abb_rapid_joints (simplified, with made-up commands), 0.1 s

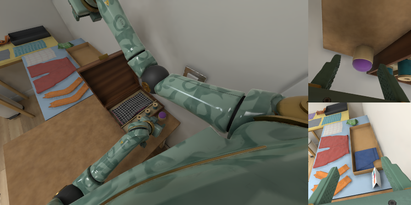R joints 72 -16 -8 69 152 90 -24, 716 -26 477, 84 25 -48, 28 -96 0, 73. L joints 24 4 -69 101 34 -74 31, 320 -161 71, 30 -60 -74, 89 45 0, 64. Torso joints 394. Base. Camera 112 -32 620, 51 -25 -82, -45 -89 0
T_ROB_R: MoveAbsJ [71.8,-16.4,-8.2,69.1,152.4,90.2,-24.4], v10, fine, tool0;
T_ROB_R: g_MoveTo 72.8;
T_ROB_L: MoveAbsJ [24.3,3.6,-69.2,101.0,33.5,-73.7,31.4], v10, fine, tool0;
T_ROB_L: g_MoveTo 64.2;
Set_torso [393.9];
Set_base [0.0,0.0,0.0];

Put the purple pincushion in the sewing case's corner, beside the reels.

T_ROB_L: MoveAbsJ [24.3,2.5,-69.0,99.8,32.6,-73.6,31.9], v60, fine, tool0;
